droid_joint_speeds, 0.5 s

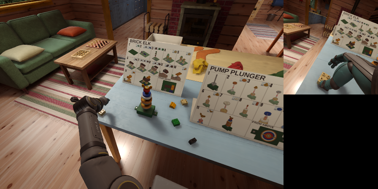R joints -107 64 -73 63 34 51 77, 332 558 834, 9 42 -91, 98 -20 0, 49, tips 13 8 104, 20 70 105, 5 70 105. Torso joints 366. Base. Head 22 44. Camera 15 191 1342, 67 27 -69, 37 -93 0

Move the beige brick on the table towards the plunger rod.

[-0.02, 0.07, 0.06, 0.09, 0.02, -0.13, 0.02, 0.39, 0.000, 0.000, 0.000, 0.000, 0.000, 0.000, 0.000, 0.000, 0.000, 0.000, 0.000, 0.000, 0.000, 0.00, 0.00]
